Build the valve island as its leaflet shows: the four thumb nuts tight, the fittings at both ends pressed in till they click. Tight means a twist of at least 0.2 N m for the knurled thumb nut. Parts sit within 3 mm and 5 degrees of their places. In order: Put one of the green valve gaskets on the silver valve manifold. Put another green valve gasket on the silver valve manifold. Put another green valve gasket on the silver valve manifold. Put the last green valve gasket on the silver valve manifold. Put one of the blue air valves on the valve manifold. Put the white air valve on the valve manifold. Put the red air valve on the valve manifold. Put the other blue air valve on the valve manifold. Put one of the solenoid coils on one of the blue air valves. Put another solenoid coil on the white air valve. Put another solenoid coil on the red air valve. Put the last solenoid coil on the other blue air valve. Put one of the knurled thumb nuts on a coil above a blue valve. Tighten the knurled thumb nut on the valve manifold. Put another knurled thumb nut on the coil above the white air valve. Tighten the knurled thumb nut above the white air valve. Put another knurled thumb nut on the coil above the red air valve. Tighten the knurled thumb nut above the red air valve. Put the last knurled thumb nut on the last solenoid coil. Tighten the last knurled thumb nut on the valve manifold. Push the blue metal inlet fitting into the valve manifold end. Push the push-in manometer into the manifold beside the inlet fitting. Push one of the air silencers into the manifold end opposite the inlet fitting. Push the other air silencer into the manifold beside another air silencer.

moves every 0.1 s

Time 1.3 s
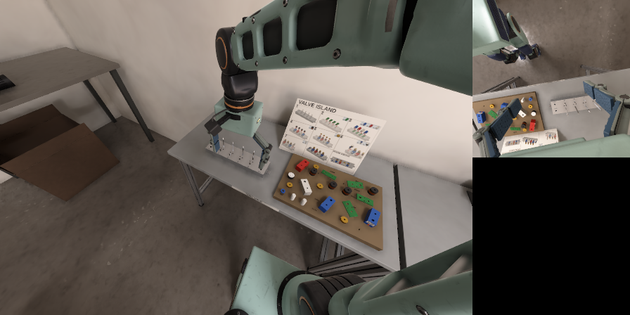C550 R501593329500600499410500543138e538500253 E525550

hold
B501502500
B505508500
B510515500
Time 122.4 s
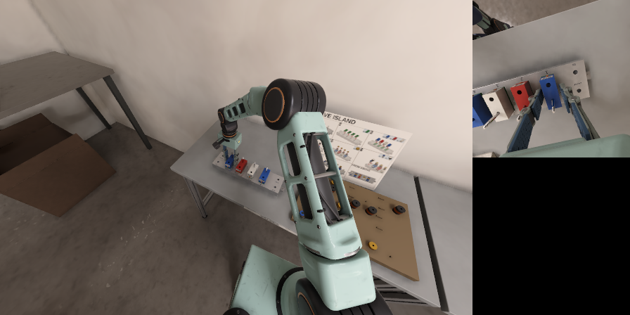C550 R493663384501600500412501548041e527543320 E524550

hold
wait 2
R500489500
R500477500
R501464499
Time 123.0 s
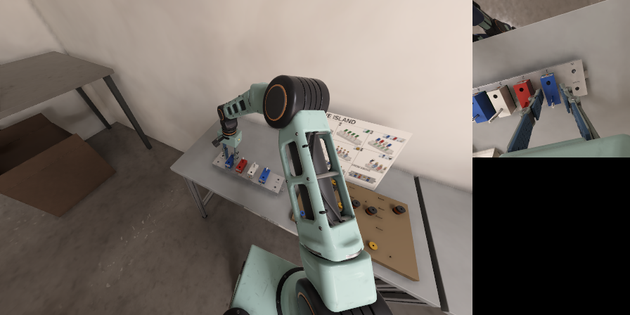C550 R493658384501600501412501548041e527540319 E524550

R504458498
R519465494e517477485
R535479489e525477485
R548492485
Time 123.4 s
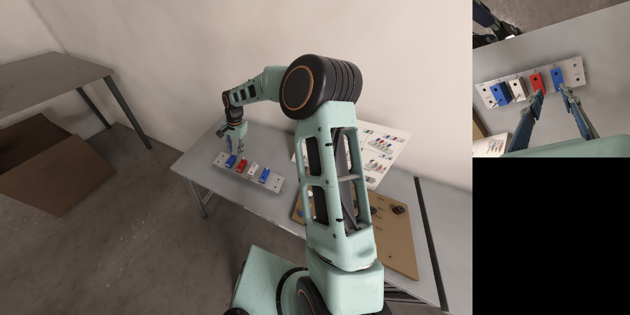C550 R501644382501600501412500548041e534531312 E524550

R552498483
R553500482
R554500482
R554500483
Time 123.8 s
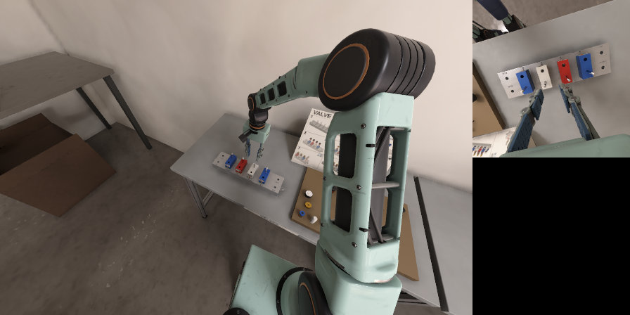C550 R523644374501600501412500548041e545523305 E524550

R554500483
R554500482
R553500482499500500500
R553500483
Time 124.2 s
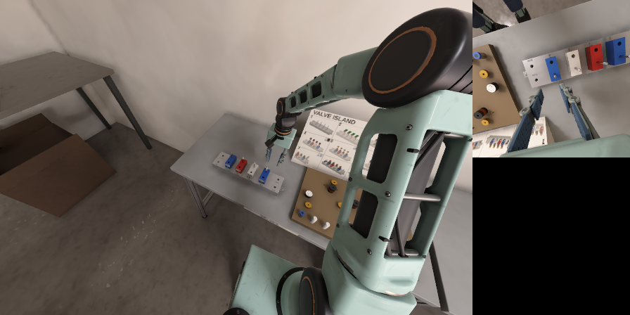C550 R547644367500600501412500548041e555518298 E524550

R554500483
R554500482
R554500482e524498487
R553500483
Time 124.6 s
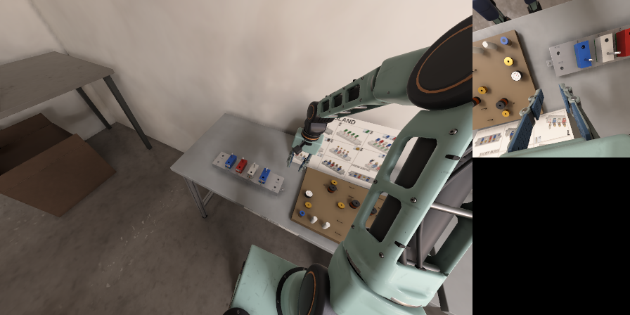C550 R570644359500600500412500548041e565516292 E524550

R553500483
R553502483
R554504483499500500500
R553509483
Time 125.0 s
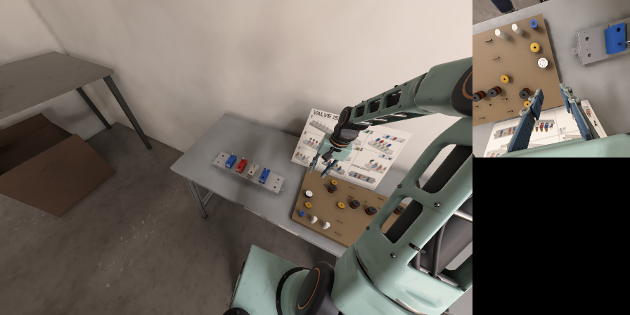C550 R590644352500600500412500548041e575517288 E524550

R549514484
R542519486
R533522489
R521519493
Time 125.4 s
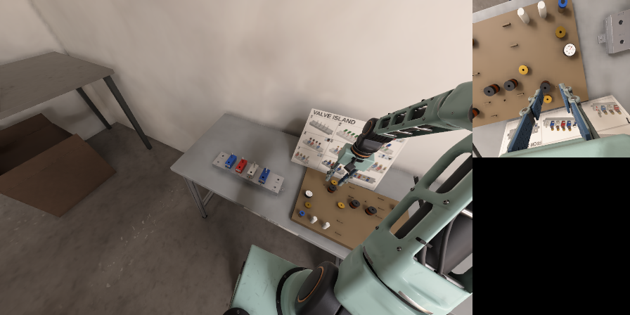C550 R611652346499600499412499547041e584523288 E524550

R513514496
R506507498
hold
R499500500
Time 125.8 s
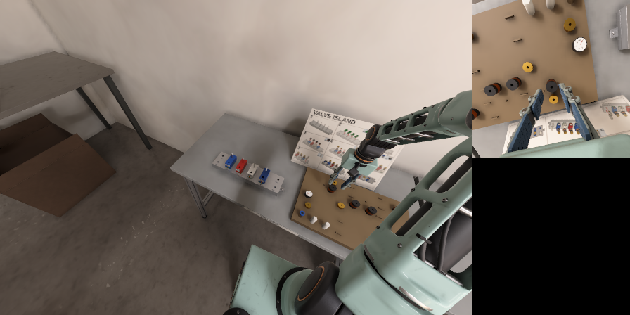C550 R615656344499600499412500548041e587525288 E524550

hold
hold
hold
hold
R500507500
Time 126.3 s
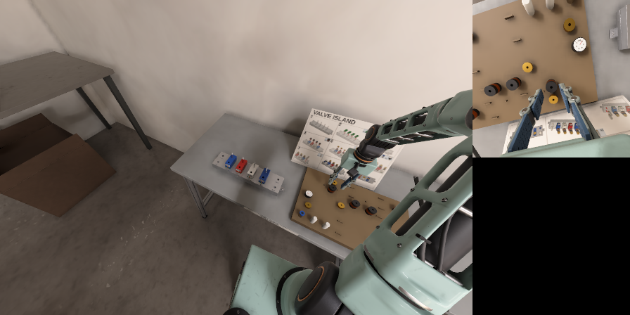C550 R615656344500600500412500548041e587525288 E524550

R500515500
R500520501
R500519501
R500517500
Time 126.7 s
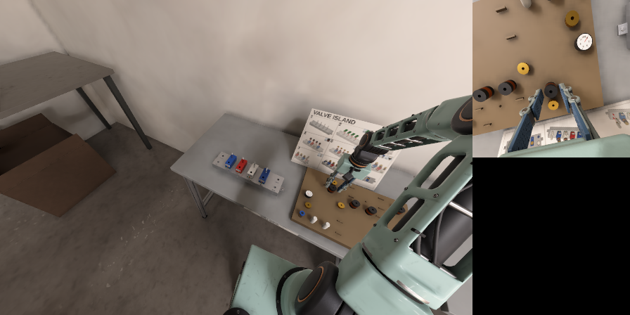C550 R615665345500600499412500548041e589529292 E524550

R500513499
R500507500
hold
hold
hold
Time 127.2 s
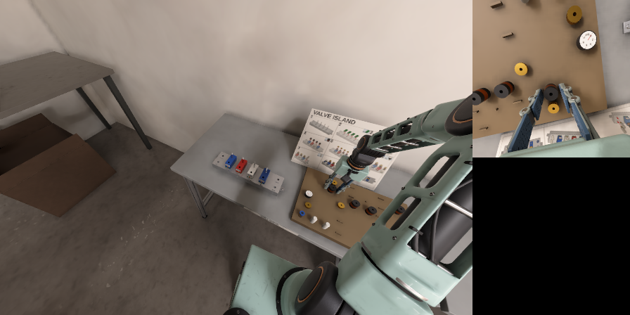C550 R615667345500600499412500548041e590530293 E524550

R500500500500501500479
hold
R500500500500500500500
hold
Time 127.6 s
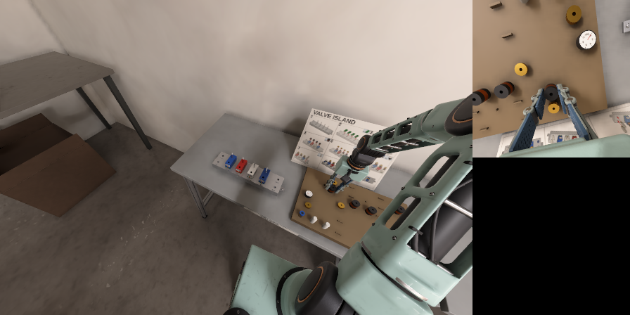C550 R615667345500600499412500548030e590530293 E524550

hold
hold
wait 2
R500489500
R499477500
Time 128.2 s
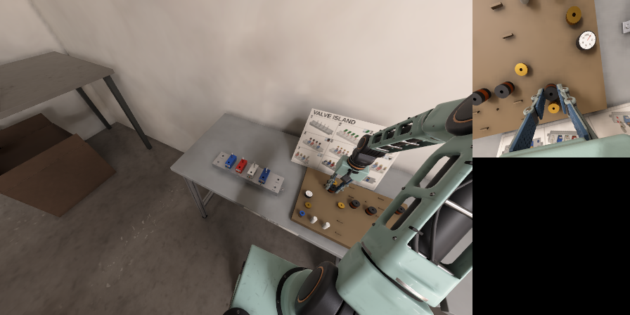C550 R615667344500600499412500548030e589529292 E524550

R496463500
R491455501e485477481
R479455505e480477483
R466463509
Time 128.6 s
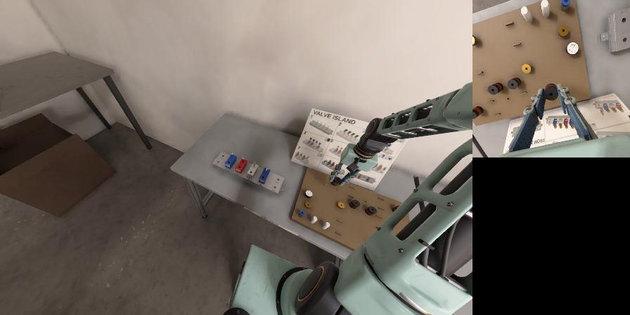C550 R610648346500600500412500548030e582520286 E524550

R454477513
R449489513
R448497513
R446499514
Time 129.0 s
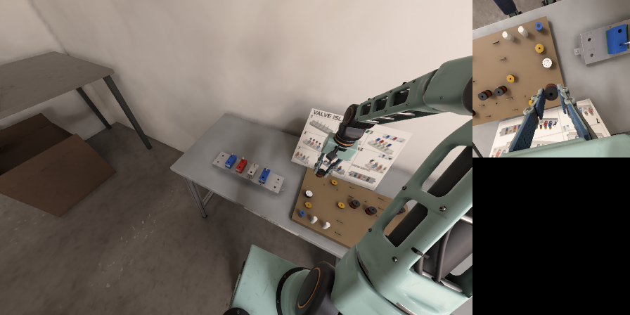C550 R589641351500600499412500548030e571515286 E524550

R446500514
R446500514
R447500514
R446500514
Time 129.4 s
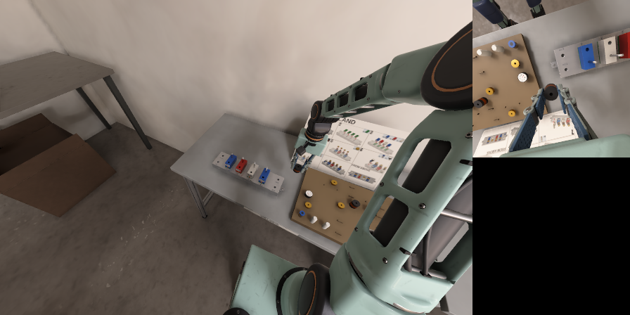C550 R566641357500600499412501548030e562515290 E524550

R447500513
R447500513
R453501512
R461502510e489506510
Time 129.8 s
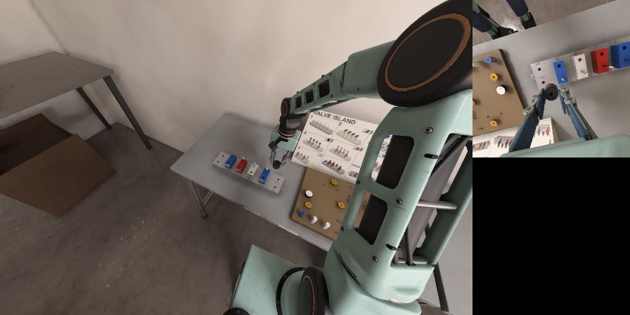C550 R544642362501600499412501548030e554516295 E524550

R476506506
R490508503
R497506501
hold
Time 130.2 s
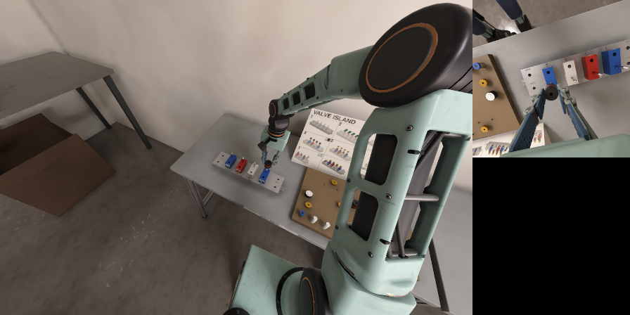C550 R537644364500600499412501548030e552518298 E524550

R500500500
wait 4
R500503500
R500507500
R500508500
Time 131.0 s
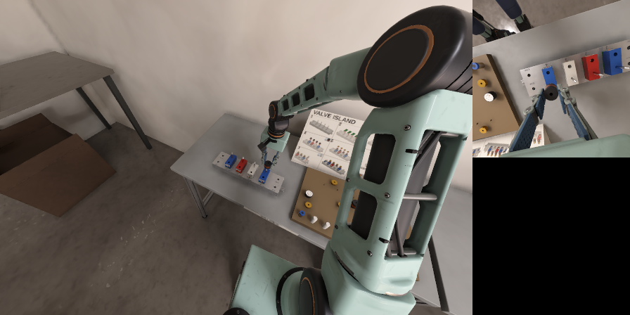C550 R537645364500600499412500548030e552519299 E524550

R500507500
hold
hold
hold
